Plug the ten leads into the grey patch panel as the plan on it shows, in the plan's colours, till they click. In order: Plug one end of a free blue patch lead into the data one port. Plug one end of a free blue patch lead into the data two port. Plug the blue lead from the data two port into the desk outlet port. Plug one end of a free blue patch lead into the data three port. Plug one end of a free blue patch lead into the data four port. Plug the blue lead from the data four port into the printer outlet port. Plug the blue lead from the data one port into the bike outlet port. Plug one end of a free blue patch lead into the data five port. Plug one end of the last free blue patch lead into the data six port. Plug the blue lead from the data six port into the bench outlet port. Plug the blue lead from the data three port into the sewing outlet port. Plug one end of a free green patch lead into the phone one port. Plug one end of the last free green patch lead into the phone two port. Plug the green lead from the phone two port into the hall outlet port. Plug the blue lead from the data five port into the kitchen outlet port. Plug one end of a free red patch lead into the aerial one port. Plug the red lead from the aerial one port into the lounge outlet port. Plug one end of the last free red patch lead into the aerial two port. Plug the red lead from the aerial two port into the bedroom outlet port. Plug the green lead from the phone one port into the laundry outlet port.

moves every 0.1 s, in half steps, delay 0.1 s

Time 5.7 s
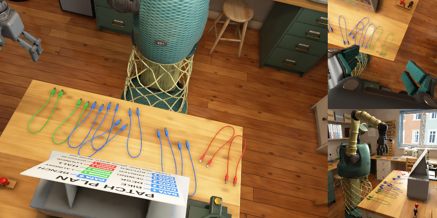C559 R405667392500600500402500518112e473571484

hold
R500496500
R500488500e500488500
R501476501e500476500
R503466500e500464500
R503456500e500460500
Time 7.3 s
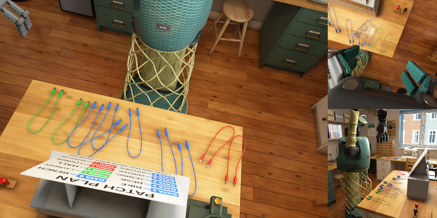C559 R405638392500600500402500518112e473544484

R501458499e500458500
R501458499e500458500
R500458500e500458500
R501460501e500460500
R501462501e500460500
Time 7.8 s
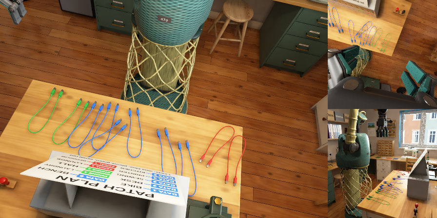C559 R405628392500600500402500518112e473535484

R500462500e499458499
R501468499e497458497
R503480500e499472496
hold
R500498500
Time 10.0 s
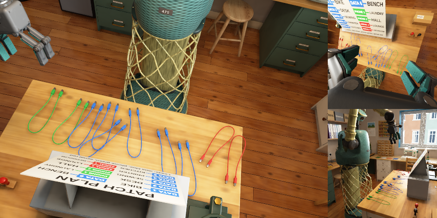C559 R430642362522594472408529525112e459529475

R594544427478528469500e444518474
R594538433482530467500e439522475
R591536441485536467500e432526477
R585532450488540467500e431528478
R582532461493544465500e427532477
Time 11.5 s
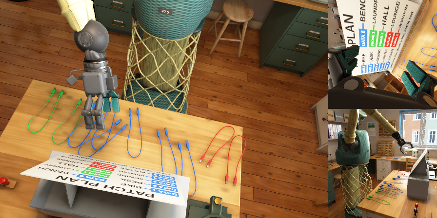C559 R480668337512579440533554577112e413556452

R515514535531552483500e471540473
R512512535531552486500e473540473
R510508535533550488500e479538473
R512504541534548489500e480538474
R512498544533544490500e482536476
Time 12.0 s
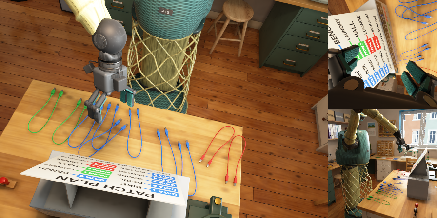C559 R483671346502591459571527564112e408565446

R511494545531540495500e483534477
R512492547533538496500e485532476
R512490547531534497500e487532479
R510486544528530497500e486530483
R508484542527526499500e487528484
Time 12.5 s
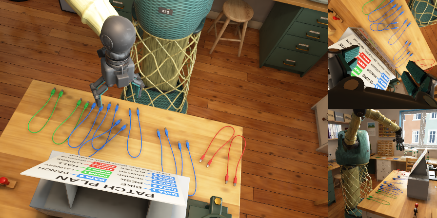C559 R487669358497599488592507538112e403573441

R507482538525522500500e492524486
R505484534523518500500e493522487
R505484528518514502500e493518490
R504484524516512502500e494516489
R503486523516510502500e496514490
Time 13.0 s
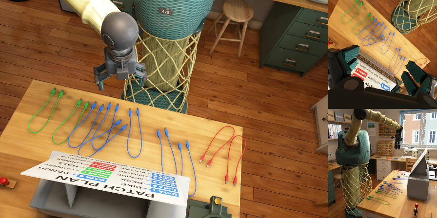C559 R488665369498600510598501520112e399580438

R503490517513508502500e497510494
R503494511e499508496
R501496504504502501500
hold
hold
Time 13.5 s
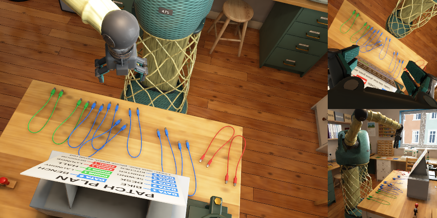C559 R489662373497598519599500513112e398582437

hold
R501490499
R506484497
R518498493
R530524490
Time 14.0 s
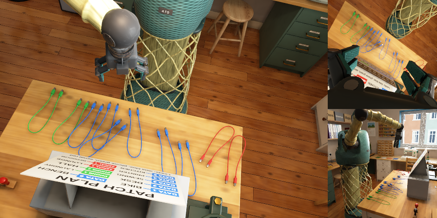C559 R489660372497598519599500513112e399581437

R544552488
R557574486
R567590485
R572598485499500499500
R575604485
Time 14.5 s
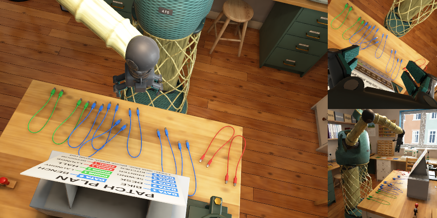C559 R503678369497598520599500513112e409585425

R574604486
R574604486e563554435
R574604486499500499460
R574604484499500499460
R574604484499500499460
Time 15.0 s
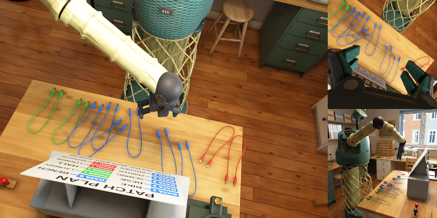C559 R523706365497598520599500513102e427598407

R574606484497500497460
R574604486497500497473
R574604486
R572604485497500500500
R569600485
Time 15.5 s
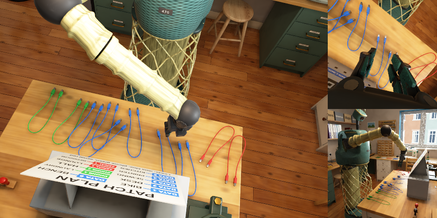C559 R543735361498598520599500514044e447616393

R565592486
R554578489
R540562492
R523542495
R510526499
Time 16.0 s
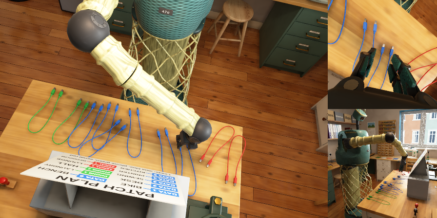C559 R557756358497598519599500514044e465633387

R503512497
R500504500
hold
hold
R499528499496498499480
R497556497490494499500
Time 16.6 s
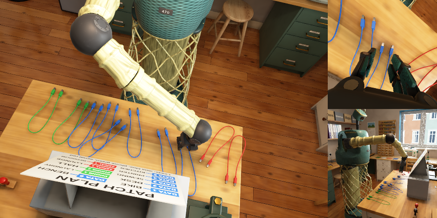C559 R558759357497598519599500513044e467636386

R497568497489492497500
R497564497489494497500
R499556501493496499500
R499544501
R501530499
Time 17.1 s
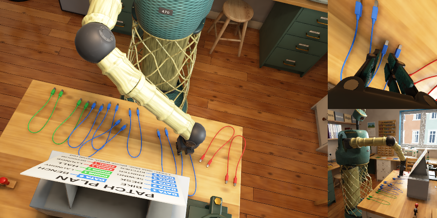C559 R557775357498599511598500519024e469644385

R500520500
R500510500
hold
hold
R500504500
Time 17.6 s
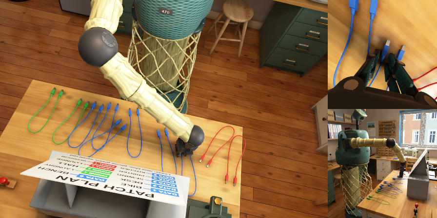C559 R557779357498599510598500519024e470647385

R500506500
hold
hold
R500504500500500500490
R500504500500500500490
R500504500500500500490
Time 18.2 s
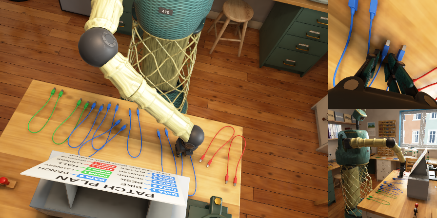C559 R557780356498600510598500519018e470647385

R500504500500500500486
hold
hold
hold
hold
R501488501
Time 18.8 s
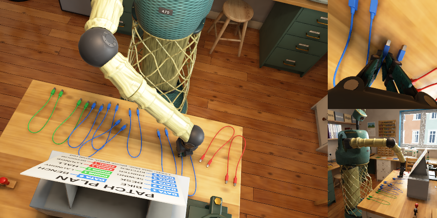C559 R557780356498600510598500519011e470647385

R499474501501498501500
R497458500499486507500
R496454499496472516500
R497456497493456524500
R496460496488446528500
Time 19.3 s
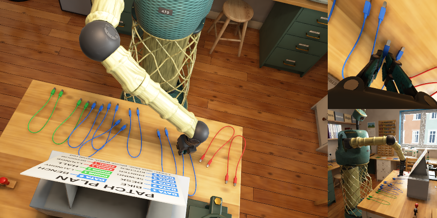C559 R556771356490599507594508533011e472640386

R494464494484444530500
R493466493480444528500
R493468496477442525500e548452512
R494468494477442522500e530460510
R493470493474444520500e510472507
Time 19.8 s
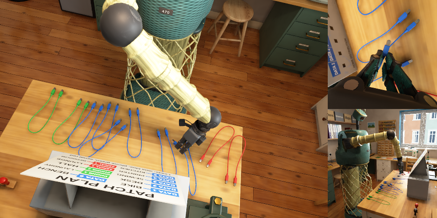C559 R554762355469592478560537571011e487626388

R494472491472444517500e500476506
R496472493470442512500e499470507
R496472493470442510500e477482503
R496472493467444507500e467484501
R492474491466444503500
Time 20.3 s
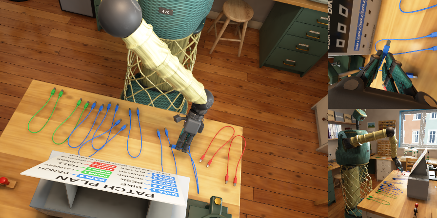C559 R553754352480578440512562577011e487619390

R490474490467444498500
R493476493469442494500
R490480490469442491500
R485484487470444490500
R482490487472448486500
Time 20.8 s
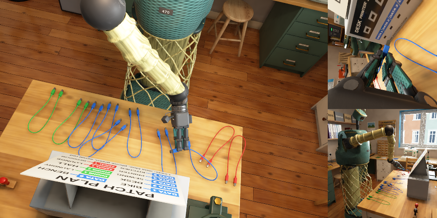C559 R551748350519556419480583552011e476614390

R482494487475448483500
R482496487478450483500
R480498486480452480500
R482500484482454479500e408550509
R483502480485454479500e438538508
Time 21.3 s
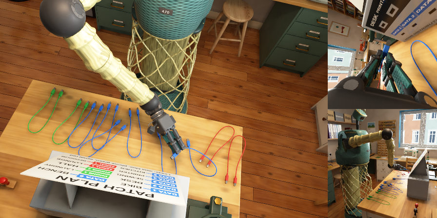C559 R546746346565530431477595520011e445627391

R489506480486454480500e483526500
R492506474486454477500e520518492
R497506472489452474500e527534487
R500506469492454474500e521552487
R500508472495462480500e520552489
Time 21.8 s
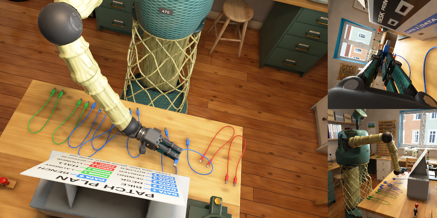C559 R544747340591509460492600503011e445632390

R502508473497474486500e517544492
R503506475499488493500
R504506482
R501502490
R500500497
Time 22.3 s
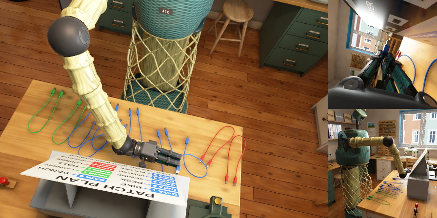C559 R545749334597500475500600500011e449642388

hold
hold
hold
R497522500
R494548500
R496572499
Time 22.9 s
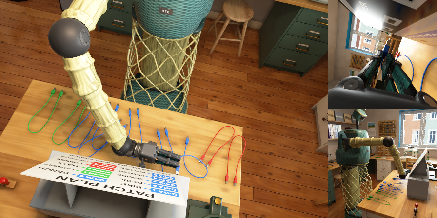C559 R544752334597500475500600500011e450643388

R497582491
R500570492
R500550492
R499528490
R499510490
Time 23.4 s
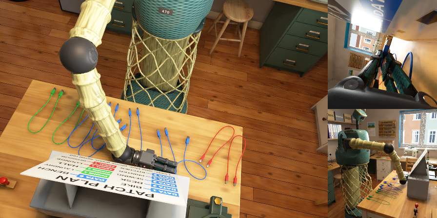C559 R544770332597500475500600500011e454662387

R499500490e497506500
R499500490e496502501
R497500489e500504500
R497500489e503502500
R499500490e503502500
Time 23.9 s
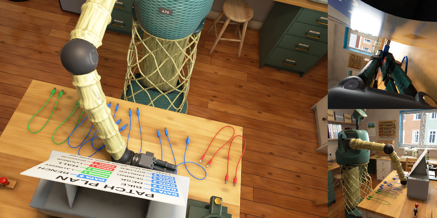C559 R543770329597500475500600500011e454663387

R499500490e500506500
hold
hold
R500500497
hold
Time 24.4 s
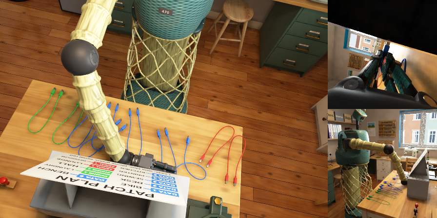C559 R543770327597500475500600500011e454664388

hold
R500500492
R499500484
R499500482
R497500480
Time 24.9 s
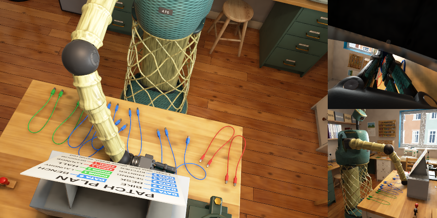C559 R543770326597500476500600500011e455664388

R499500484
R500498489
R501498496
R501498501
R503498503
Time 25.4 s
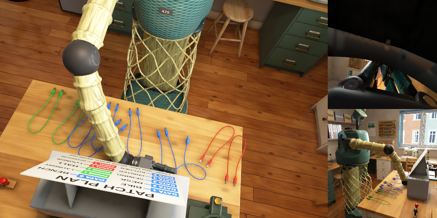C559 R543770325597500475500600500011e455664387

hold
hold
R501500501499498501519
hold
R501500501500500500500
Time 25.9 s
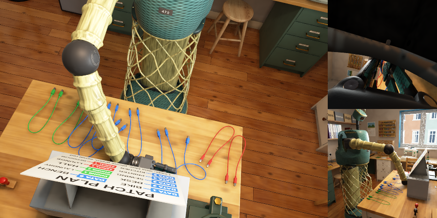C559 R543770326597501475499600500025e455664387

hold
R493500504
R480498508
R469498511500510506500
R465498512503528514500
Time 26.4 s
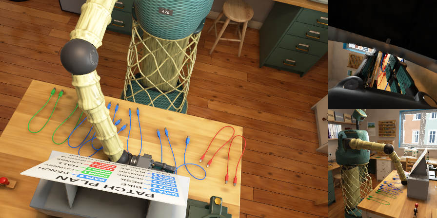C559 R539770327596502472498600500030e452661388

R463492514505542520500
R463484517508548526500
R469478514513550527500
R480474511514548526500e438456519
R490472507514546523500e435470522
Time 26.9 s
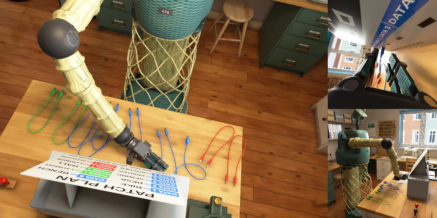C559 R531766330576523439481597512030e441647390

R493472507515542519500e487460507
R497472508517542517500e542436492
R503474511517544517500e571426486
R503480517520546517500e588428487
R498484521521548516500e596428489
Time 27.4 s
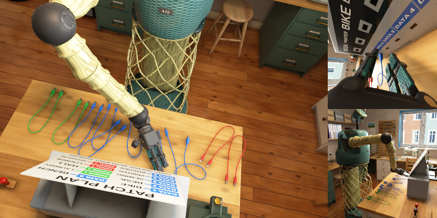C559 R530759333542544420475590536030e440634391

R497490525524550513500e602440492
R500494528527554513500e600446497
R503496531528556512500
R501498535530558510514
R500500534531560506500
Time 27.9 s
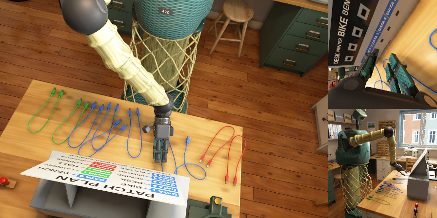C559 R529757342498566425490575566030e464619390

R501502535533560502500
R504502535531558497500
R504500535531558495500
R501500535530558493500
R503502537530560490500
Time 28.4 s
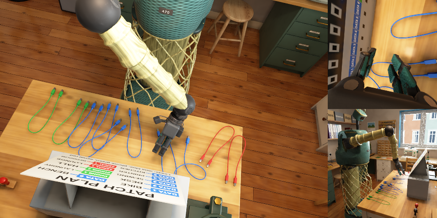C559 R530758353467584458531552580044e473616390

R503504537528558486500
R504504538527560482500
R503506540523558480500
R504508541521558479500
R505514540519556476500
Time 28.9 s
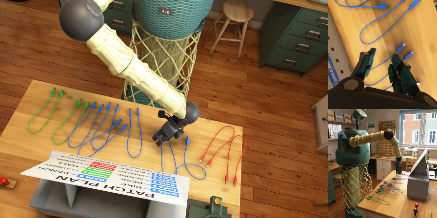C559 R531759364470595498576525560044e461624389

R504520535516554476500
R503526528513548476500
R501530516509540480500
R500532506504528487500
R500528500503514494500
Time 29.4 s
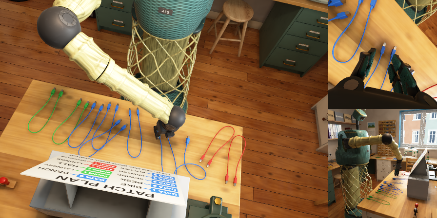C559 R532765372494598518597501525044e444636390

R499518499
R499508499
hold
hold
R500502500500498500480
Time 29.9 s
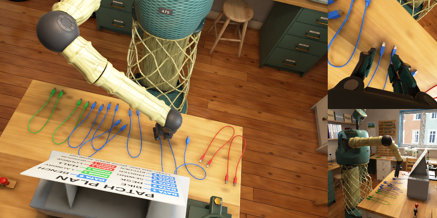C559 R532768372496598519598500521044e442640390

R497520503500496500500
R493540507500494500500
R494546506
R496542501
R499532501e501526499
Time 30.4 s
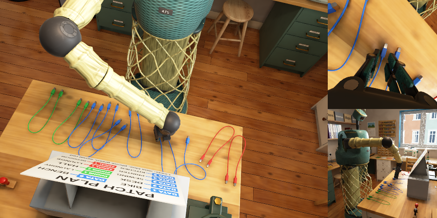C559 R531776373496598519597500525024e443644390

R500520500e501518496
R501508499e504508499
R503504500e500502500
R501504501500498500500e500502500
R501504501e500502500
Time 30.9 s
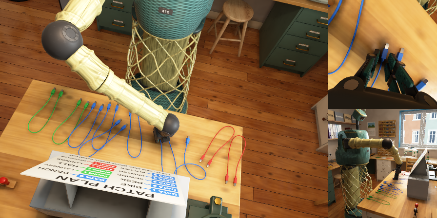C559 R531779373495598519597500524024e443648389

R501504501500500500500e500502500
hold
hold
R501504501500500500490
R501504501500500500490
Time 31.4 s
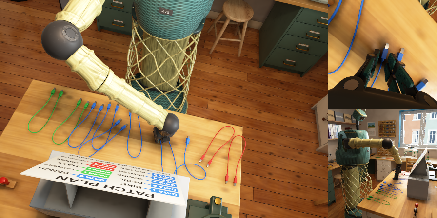C559 R531779373495598518597500525024e443648389

R501504501501500499490
R500502500503500500485
hold
hold
hold
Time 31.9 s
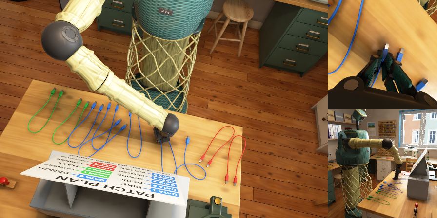C559 R531779373495598519597500525011e443648389

R500490500
R501476499499498501500
R499460493497488506500
R497452489494474514500
R497456480491460523500
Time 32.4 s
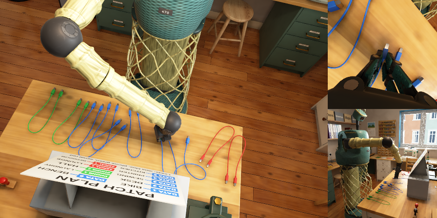C559 R531773372492598517595503531011e444644389

R496464476487450527500
R496468473484446527500
R495472472481446527500
R496474470477444525500
R496476470474444522500
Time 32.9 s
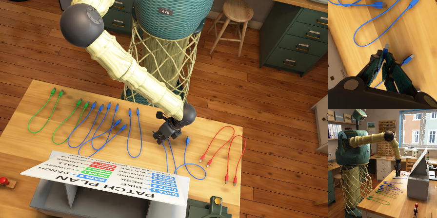C559 R529764365466594493568529568011e461629388

R497476472473446518500
R497476475473446515500
R496478473470444512500
R499478473470446510500
R499480473469446505500
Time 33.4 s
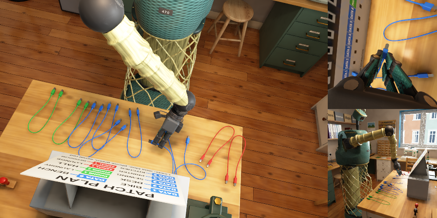C559 R528758357467581452522556580011e475616390

R499480473467444504500
R499480473466444500500
R500480475468446495500
R500482475469446491500
R500484475470444490500
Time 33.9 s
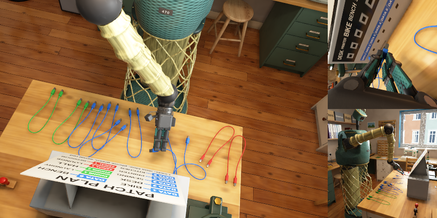C559 R529753350499562421485578561011e474611392

R500484475472446486500
R500484475472446483500
R499486473475448480500
R497488475478448480500
R497490475480452480500
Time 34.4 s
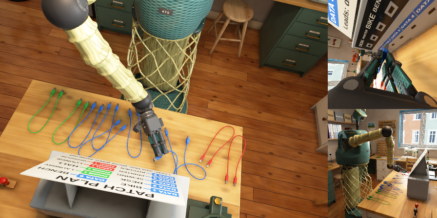C559 R529748343546538420475592529011e451618392

R497494477483456480500
R499496484487462482500
R499498493490468484500
R501500504493472487500
R506502511493472484500
